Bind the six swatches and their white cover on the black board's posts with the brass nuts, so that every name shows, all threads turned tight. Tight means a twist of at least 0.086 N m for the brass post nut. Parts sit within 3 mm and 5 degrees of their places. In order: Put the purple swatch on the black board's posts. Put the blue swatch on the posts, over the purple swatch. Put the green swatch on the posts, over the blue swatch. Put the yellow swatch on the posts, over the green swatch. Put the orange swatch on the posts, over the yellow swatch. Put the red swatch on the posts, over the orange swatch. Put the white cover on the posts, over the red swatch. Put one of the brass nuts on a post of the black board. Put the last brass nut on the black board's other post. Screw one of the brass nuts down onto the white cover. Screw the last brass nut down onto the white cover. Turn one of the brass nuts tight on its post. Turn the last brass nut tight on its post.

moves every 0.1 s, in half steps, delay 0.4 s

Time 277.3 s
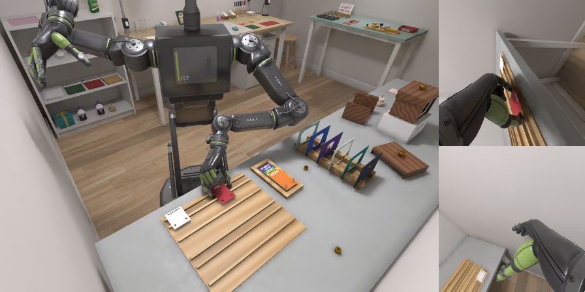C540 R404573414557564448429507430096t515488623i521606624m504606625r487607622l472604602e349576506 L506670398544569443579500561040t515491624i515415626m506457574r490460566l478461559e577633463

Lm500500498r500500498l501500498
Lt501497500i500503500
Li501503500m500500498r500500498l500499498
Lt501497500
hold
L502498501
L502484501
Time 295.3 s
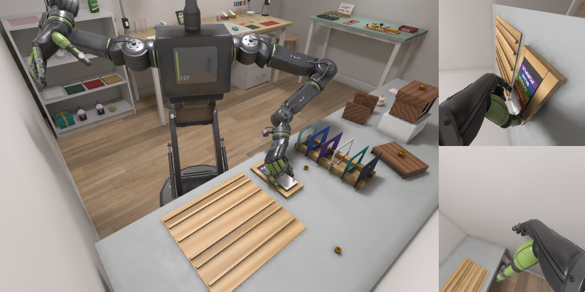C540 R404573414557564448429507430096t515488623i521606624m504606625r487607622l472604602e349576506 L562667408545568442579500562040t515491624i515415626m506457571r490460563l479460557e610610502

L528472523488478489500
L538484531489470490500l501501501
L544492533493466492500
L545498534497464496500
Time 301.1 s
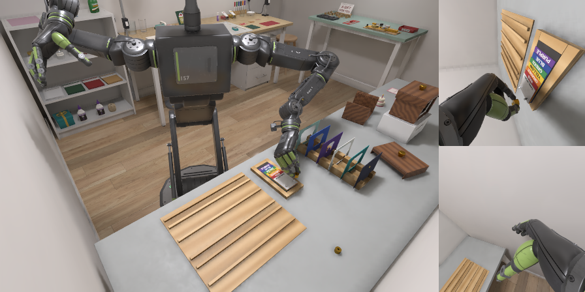C540 R404573414557564448429507430096t515488623i521606624m504606625r487607622l472604602e349576506 L569658406545567441579500561004t515468625i516442625m506456567r490459560l478460554e612604506

hold
hold
hold
L500500504t502493498r500499499l500499499
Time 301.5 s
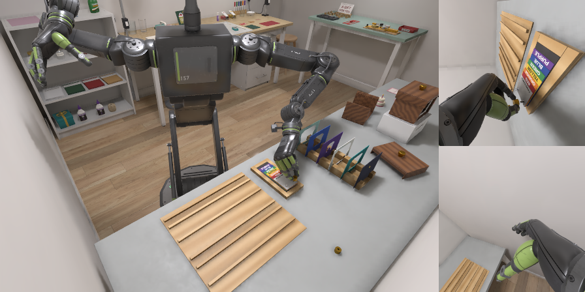C540 R404573414557564448429507430096t515488623i521606624m504606625r487607622l472604602e349576506 L569661406543570444579500561004t515468625i516442625m506456567r490459560l478460554e612604504

L501502507
L502502505
L501504503
L500506500
L500506500
L500504500
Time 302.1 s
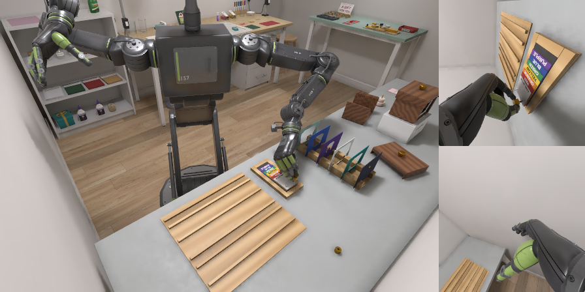C540 R404573414557564448429507430096t515488623i521606624m504606625r487607622l472604602e349576506 L569661407543570444579500561003t516467624i516442626m506456567r490458559l478459553e612604505

hold
hold
hold
hold
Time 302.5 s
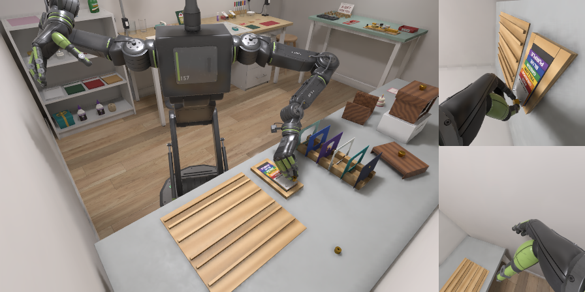C540 R404573414557564448429507430096t515488623i521606624m504606625r487607622l472604602e349576506 L569662407543570444579500561003t516467624i516442626m506456567r490458559l478459553e612605505

L500500500
L500504500
hold
L500504500t500493498
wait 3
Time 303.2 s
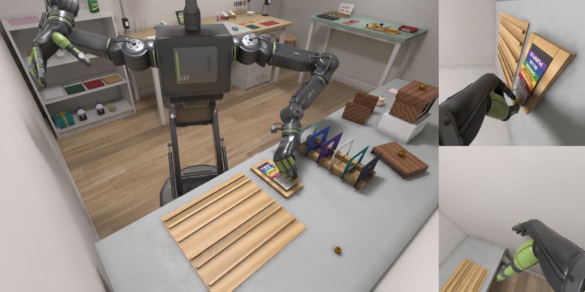C540 R404573414557564448429507430096t515488623i521606624m504606625r487607622l472604602e349576506 L569663407543570444579500561003t516467624i516442626m506456567r490458559l478459553e612605505

L500498500t500497499i500503499
Lt501500500i500501500
L501496498t500502500i500498500
L501494498t500504500i500496500
L502480496498500499500t499509500i499489500m500500502r500501502l500500501
L504466488496500496500i499490500m500500505r500501504l500501504
L513470457491498491500t499504500m500500505r500501505
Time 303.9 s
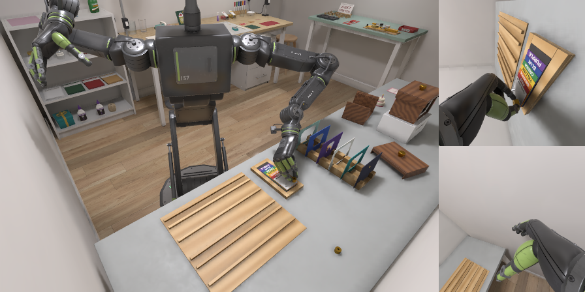C540 R404573414557564448429507430096t515488623i521606624m504606625r487607622l472604602e349576506 L569664407543570444579500561004t516468624i516442626m506456567r490458559l478459553e612605505

L522484426488496489500m500501504r500501504l500500502
L527494406486490488500t500499500m500500502r500500502l500500502
L528498400486486488500m500500502r500500502
L528502400489482490500l501501502
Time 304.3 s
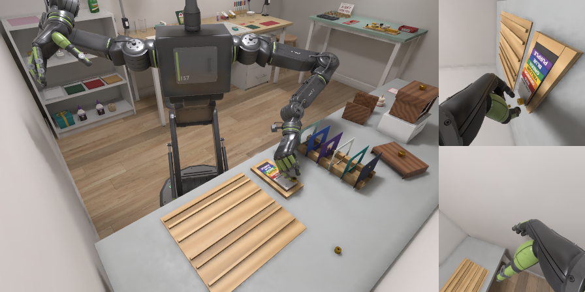C540 R404573414557564448429507430096t515488623i521606624m504606625r487607622l472604602e349576506 L569660406544569443579500561016t515476624i515433626m506456569r490459561l478459555e612604505

L528500400494480495500e464522421
L528498400498478499500e459510417
L528498400503478504500
L528498400507480508500
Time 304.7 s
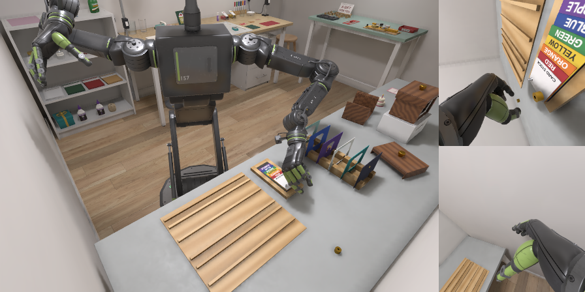C540 R404573414557564448429507430096t515488623i521606624m504606625r487607622l472604602e349576506 L575657388553560440575500566018t515476624i515430626m507457573r490459565l478460558e608609493

L530498401509480513500
L529510407509484513500
L526524419509490513500
L515534452505494512500i500501500
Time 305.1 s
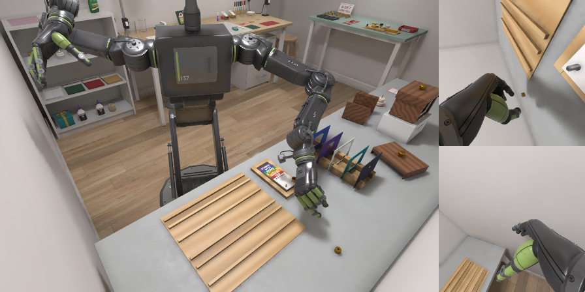C540 R404573414557564448429507430096t515488623i521606624m504606625r487607622l472604602e349576506 L581657367563558448564500577017t515476624i515430626m507457574r490459566l479461559e599612476

L506536483503498508500
L504524502
L503508504
hold
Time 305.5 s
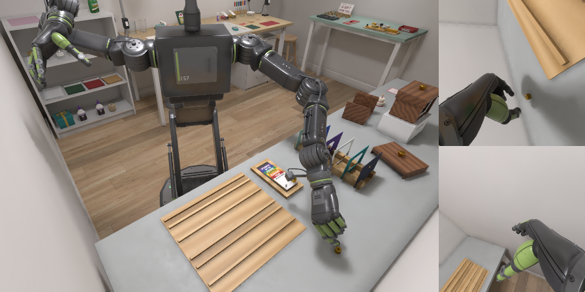C540 R404573413557564448429507430096t515488623i521606624m504606625r487607622l472604602e349576506 L587661347562568460555499584017t515476624i515430626m507457574r490459566l479461559e585611458

hold
hold
hold
hold
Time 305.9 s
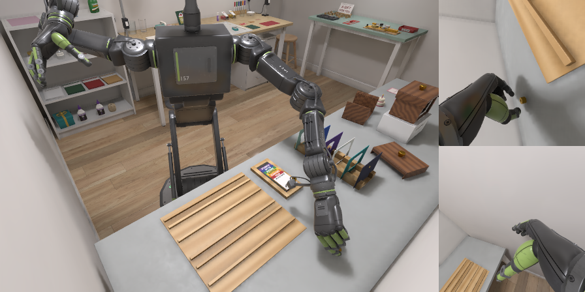C540 R404573414557564448429507430096t515488623i521606624m504606625r487607622l472604602e349576506 L588666345560570462554500584017t515476624i515431626m507457574r490459566l479461559e581613455

L500496504
L502498505
hold
L501498503
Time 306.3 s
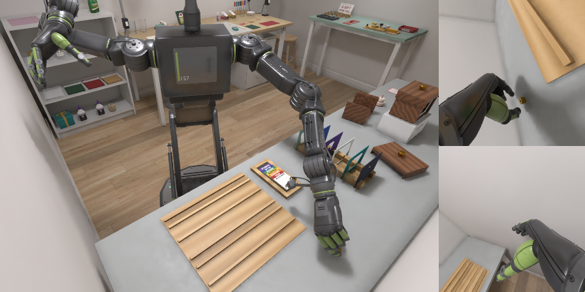C540 R404573413557564449429507430096t515488623i521606624m504606625r487607622l472604602e349576506 L588666345560570462554500584017t515476624i515431626m507457574r490459566l479461559e581613455

hold
L501498503t500495500i500506500
L500508504
L497518505t500495500i500506500
L497520505t500495500i501506500
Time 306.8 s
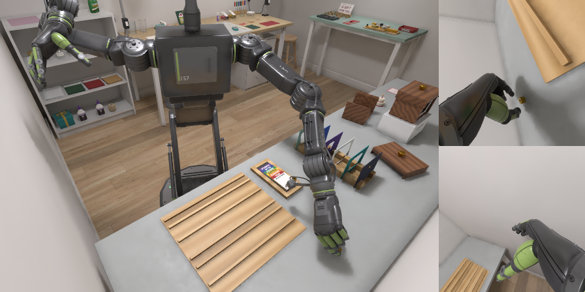C540 R404573413557564448429507430096t515488623i521606624m504606625r487607622l472604602e349576506 L588666345560570462554500584017t515476624i515431626m507457574r490459566l479461559e582613456

L501514503t500496500i501506500
L501508503t500496500i501506500
Lt500499499i500503499
L501500503t501494498i501506497m500500499r500500499l500500499
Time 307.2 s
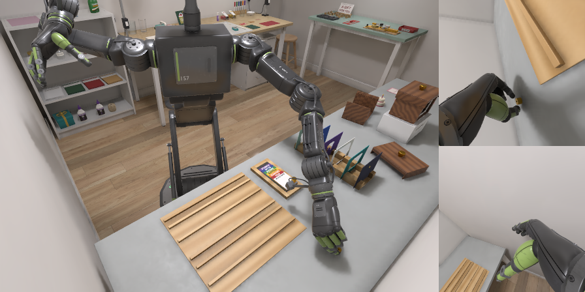C540 R404573413557564448429507430096t515488623i521606624m504606625r487607622l472604602e349576506 L588669346560570462554500584009t515470624i515437626m507457574r490459566l479461559e581614456

Lm500500497r500500497l500500497
Lt501493498
Li500505499m500500497r500500497l501500498
Lt501494499m500500497r500500497l501499498
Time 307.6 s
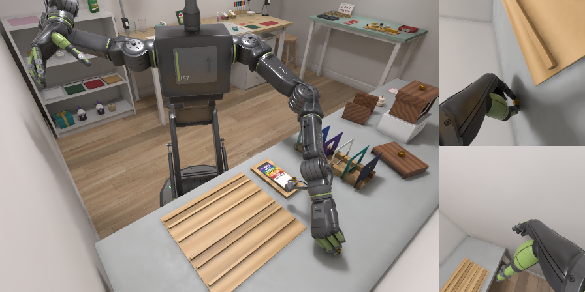C540 R404573413557564448429507430096t515488623i521606624m504606625r487607622l472604602e349576506 L587670346560570462554500584005t515469624i516441626m507456574r490459566l479461559e581615456

Lm500500497l500499498
L502496501
L502482501498500499500i501506498m500500498r500499498l500500499
L500462504496500496500e518478505
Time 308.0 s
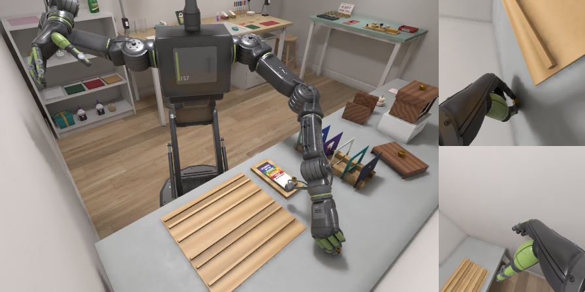C540 R404573413557564448429507430096t515488623i521606624m504606625r487607622l472604602e349576506 L588671346560570462554500584004t515468624i516441625m507456570r490460562l479461556e581615456

L494438517494504490500e537472523
L486428536491508487500
L474450565489514486500
L462478588489518486500
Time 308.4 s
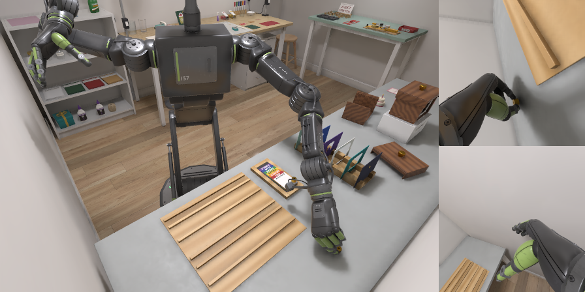C540 R404573413557564449429507430096t515488623i521606624m504606625r487607622l472604602e349576506 L587668346560570461554500584004t515468624i516441625m507456567r490459560l479460554e581615456

L458496600492520489500
L456498599496520496500
L456500601500522500500
L456500599504522504500
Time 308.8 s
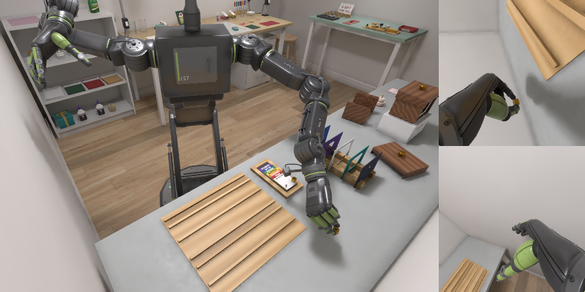C540 R404573414557564448429507430096t515488623i521606624m504606625r487607622l472604602e349576506 L583657355564560452560500580004t515468624i516441625m507456567r490459559l479460554e591611464

L458500600510520507500
L457500597512516511500e529472557
L460504592516512513500
L464508580516508513500
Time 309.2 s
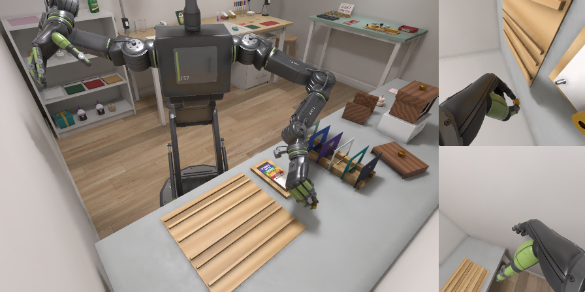C540 R404573414557564448429507430096t515488623i521606624m504606625r487607622l472604602e349576506 L573656376557557441572500570004t515468624i516441625m507456567r490459559l479460554e602612481

L476518551513502509500
L489526521510500507500
L497520505
hold
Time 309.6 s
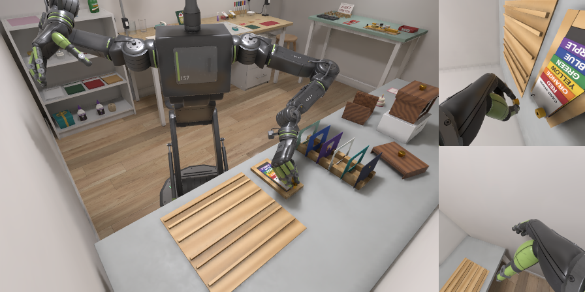C540 R404573414557564448429507430096t515488623i521606624m504606625r487607622l472604602e349576506 L564657396546566440579500561004t515468624i516441625m507456567r490459559l479460554e609608493

hold
hold
hold
hold
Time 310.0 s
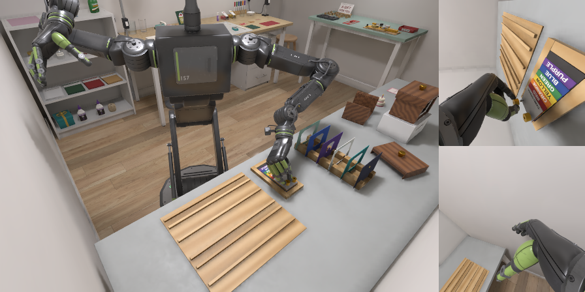C540 R404573414557564448429507430096t515488623i521606624m504606625r487607622l472604602e349576506 L562661401543571444579500561004t515468624i516441625m507456567r490459559l479460554e609608496

hold
L501500498
hold
L501498498
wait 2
L499500502t502494498i501505499m500500499
L498502504
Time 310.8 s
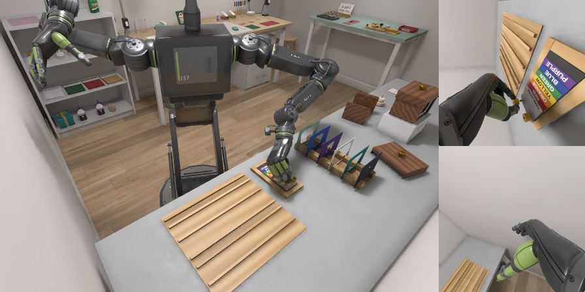C540 R404573414557564448429507430096t515488623i521606624m504606625r487607622l472604602e349576506 L562661400543571444579500561004t515468624i516441625m507456567r490459559l479460554e609608496

L498504504
L501504503
L499506502
L502506501
hold
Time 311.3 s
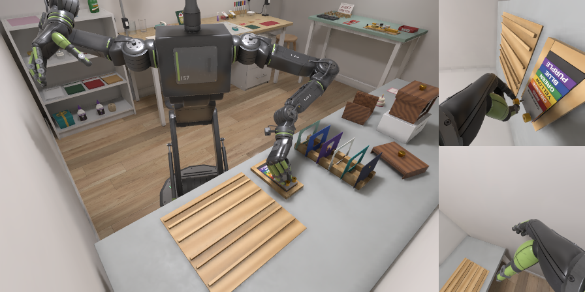C540 R404573414557564448429507430096t515488623i521606624m504606625r487607622l472604602e349576506 L562661400543571444579500561004t516468624i516441626m507456566r490459559l479460554e609608496

hold
L500500500
hold
hold
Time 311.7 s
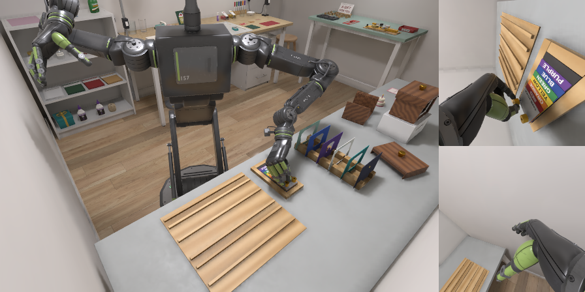C540 R404573414557564448429507430096t515488623i521606624m504606625r487607622l472604602e349576506 L561662401543571444579500561004t516468624i516441626m507456566r490459559l479460554e609609496

hold
L500500500
L500504500
L502504501
L502504501
hold
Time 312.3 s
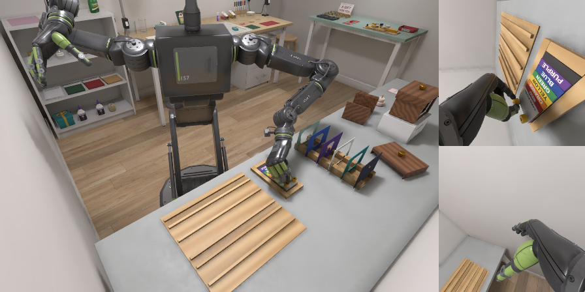C540 R404573414557564448429507430096t515488623i521606624m504606625r487607622l472604602e349576506 L562663401543571444579500561004t516467624i516441626m507456566r490459559l479460554e609609496

L500500500
hold
Lt499494499
hold
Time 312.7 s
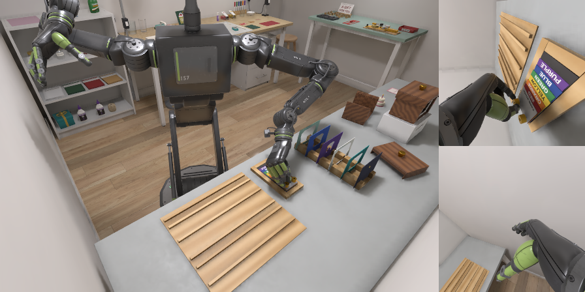C540 R404573414557564448429507430096t515488623i521606624m504606625r487607622l472604602e349576506 L562663401543571444579500561004t516468624i516441626m507456566r490459559l479460554e609609496

Rt517509502i501507497m500503500r500501500
Rt548539497i502520490m500516497r499508497l499502499
Rt559569479i504529482m500529491r498521491l496506496
Rt536587459i505530476m500537482r497525486l492512490
Rt497577456m501529481r496526482l491514488
Rt481547471l492513487
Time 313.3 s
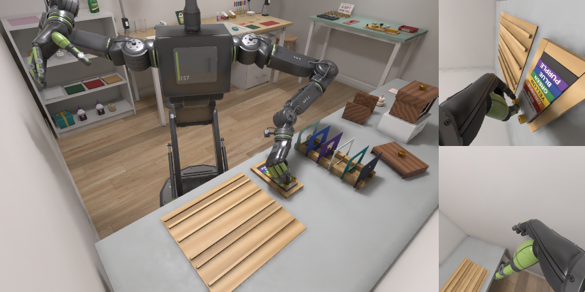C540 R404573414557564448429507430096t526493625i522609623m504609625r487608622l472604602e349576506 L562664401543571444579500561004t515468624i516441626m507456566r490459559l479460554e609609496

Rt482521487m500506493r498509491
Rt490509495r499504495
R503500499t494505497l499502497 Lt500496499i500505499
R510500494497494501500t496502500l500500499 Lt500499500i500502500
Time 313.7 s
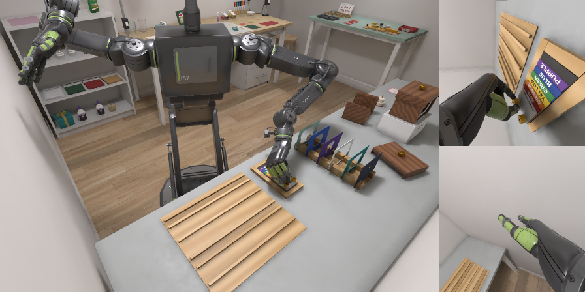C540 R404573414557564448429507430040t571590583i526639602m504650606r483639604l463617593e349576506 L562664401543571444579500561004t515468624i516441626m507456566r490459559l479460554e609609496

R520500488495488502500t498501500l500501498 L500498500t500501500i500499500
R537500476489478504500l500500499 Lt500503500i500497500
R556500465484468505500l500500499 Lt500504500i500496500
R574502459478458507500t501499500 L503496499500498500500i500496500
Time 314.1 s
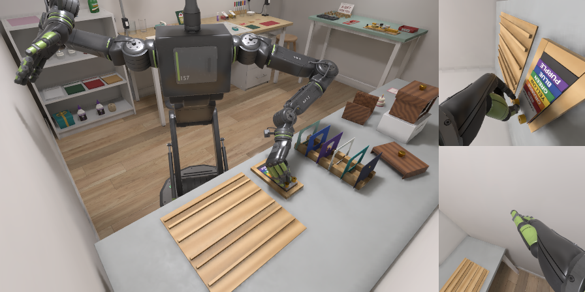C540 R404573414557564448429507430027t557604574i526640601m504653602r482645597l460621587e349576506 L562664401543571444579500561004t515468624i516441626m507456566r490459559l479460554e609609496

R588502459474454507500i500503496l499503497 L501494498501496503500t500501500i500496500m500500502r500500502l500500502
R594502465473454509500t500500501l499504494 L501492498501488507500t500499500i499498499m500502504r500502503l500502503
R598504471472454511500 L500492500501480512500t500499500m500502504r500502503
R600506475470454511500 L500494500501472516500m500501504r500501503l501501503
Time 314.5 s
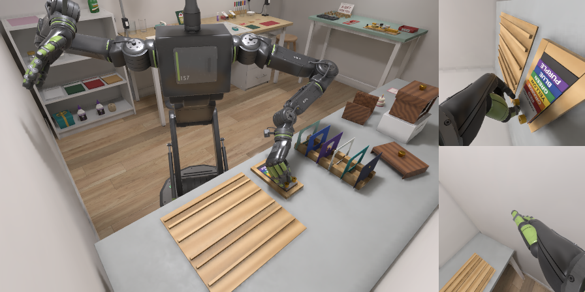C540 R414573408564561455444498417027t556604574i527640601m504653602r482645597l461619590e348579500 L561663401543571444579500561010t515471625i516437626m507456566r490459559l479460554e609609496

R602508480470454511500 L499494497502468519500
R605512484470456511500 L499492497503466520500r500500502
R607516487467456512500 L501490498503466520500m499499502r500500502l500500501
R607522492466460514500 L501492498502466519500
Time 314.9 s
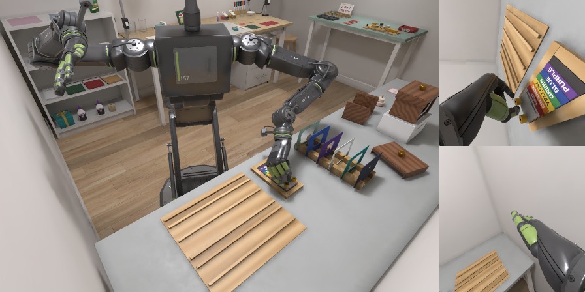C540 R434574401574559467476477406028t556604575i526640601m504653602r482645597l460621588e348587481 L562662401544574449572504569010t515471625i515435625m507458570r491460562l478462557e609610496

R608528494468462515500 L501492498502464519500l500499501e492508480
R605534497469464516500e561536428 L500492500502466519500m500499501
R602540498469468516500e564532436 L503490499502466519500i500501500m500499501
R597546500472472515500e564530445 L503492499503466520500
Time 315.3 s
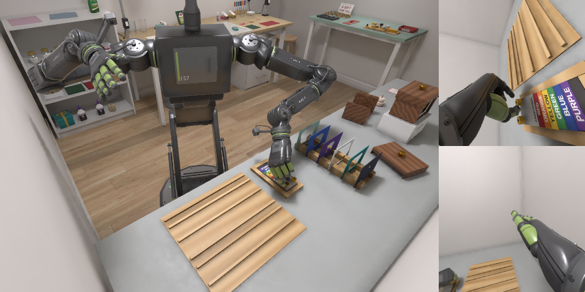C540 R457578398577560479511455412028t556604575i526640601m504653602r482645597l460620588e356600459 L562661400544582462551512585010t515471625i515435625m506458573r491460565l479462559e607613493

R594552501474474516500e563528451 L503494499503466520500
R589556501476478517500 L504494497502466519500
R584562502478480518500 L504496497503466517500
R579566504481480520500 L504498497504466518500
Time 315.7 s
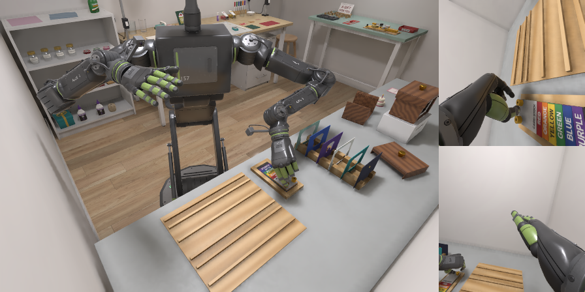C540 R479586397575565485538440430028t556604575i526640601m504653602r482645597l460620588e370608443 L562660400539588474526516595011t515471625i515435625m506457574r491460566l479461560e605615489

R573570506483482520500 L503500499503466520500
R567574509485484521500 L503500499502466519500
R564578515486484522500 L503502499502466519500
R558580518488482523500 L500502500502466519500
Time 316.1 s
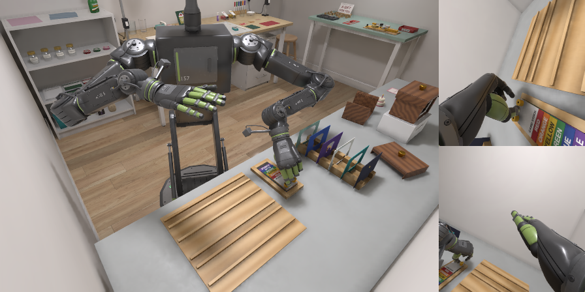C540 R496597397569571485555435447028t556604575i526640601m504653602r482645597l460620588e384614433 L563660400532593484502516599010t515471625i515435625m506457574r491460566l479461560e603617485

R554584523492482525500 L502502501502466519500
R546586528494482524500 L502502501503466520500
R542588532494480524500 L502500501504468518500e489504486
R535594538496480525500 L500500500503470515500
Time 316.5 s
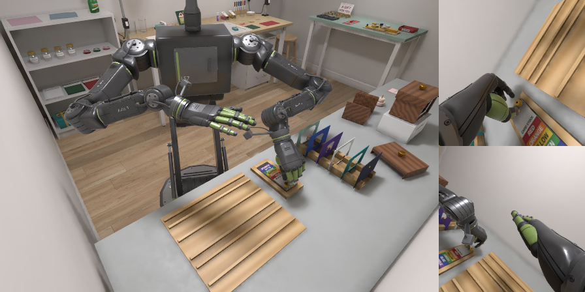C540 R513616399557581486573442464028t556604575i526640601m504653602r482645597l460620588e396617428 L563661400519598494471512595010t515471625i515435625m506457574r491460566l479461560e600619482

R532598543499478524500 L500500500500474513500
R528602550501476525500e543512495 L499504502500484509500
R524602555502476523500e542512497 L499502502500492504500
R516598553503476520500
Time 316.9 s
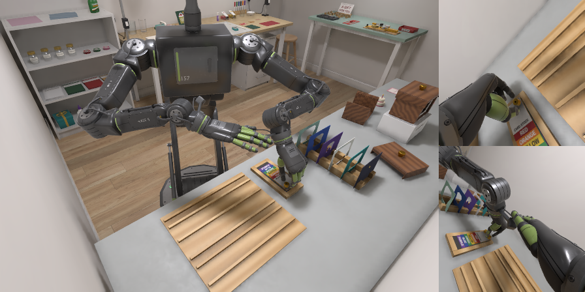C540 R522636405543589489587455479028t556604575i526640601m504653602r482645597l460620588e406619425 L563662400506600499448504585010t515471625i515435625m506457574r491460566l479461560e598621480

R511592548503478515500
R506578537504484511500
R501564525503490508500
R498544513
